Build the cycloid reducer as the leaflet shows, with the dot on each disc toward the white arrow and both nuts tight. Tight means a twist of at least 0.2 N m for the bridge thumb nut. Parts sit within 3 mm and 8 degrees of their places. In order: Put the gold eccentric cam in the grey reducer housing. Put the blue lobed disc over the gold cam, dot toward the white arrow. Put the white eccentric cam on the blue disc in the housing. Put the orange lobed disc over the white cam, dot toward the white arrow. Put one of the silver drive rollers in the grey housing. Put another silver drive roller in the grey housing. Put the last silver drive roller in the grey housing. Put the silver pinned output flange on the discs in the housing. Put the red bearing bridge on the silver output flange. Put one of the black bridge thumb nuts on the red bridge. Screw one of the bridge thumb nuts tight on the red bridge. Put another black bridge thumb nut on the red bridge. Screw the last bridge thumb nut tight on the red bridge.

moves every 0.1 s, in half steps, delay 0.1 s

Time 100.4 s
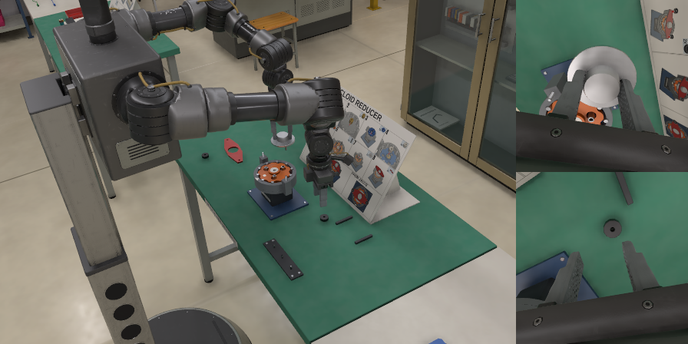C536 R517760564500600500527500404046e515650517 L490734614500600500598500482039e452634648

L456500384500534500500
L465516421498522501500
L480526456498514501500
L493520485
hold
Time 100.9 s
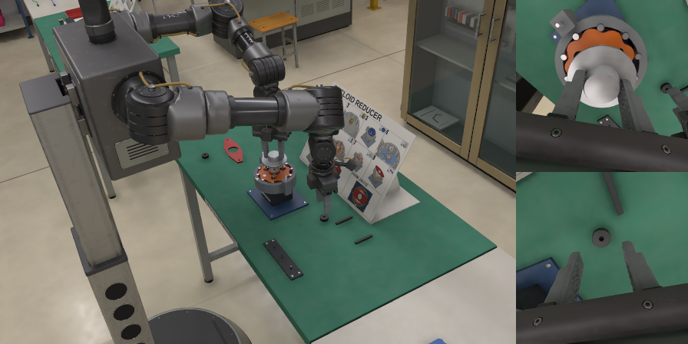C536 R518761562500600500529500404046e515651516 L483737593500600500592501460039e456637638

L500500500
hold
hold
hold
hold
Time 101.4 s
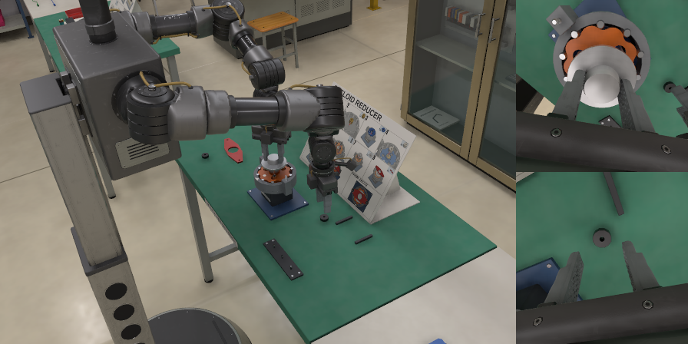C536 R518761562500600500529500404046e515651516 L483737593500600500592500460039e456637638

L500502500
L498506501
L498508501
L500508500
L500510500
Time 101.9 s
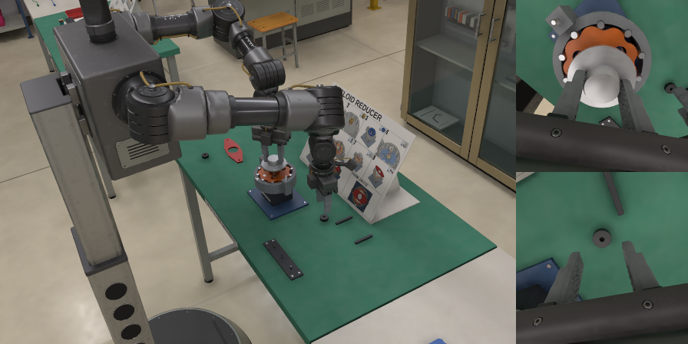C536 R518761562500600500529500404046e515651516 L483738593500600500592500460039e456638638

L500510500
L500510500
L499510498
L497510499
L498510501
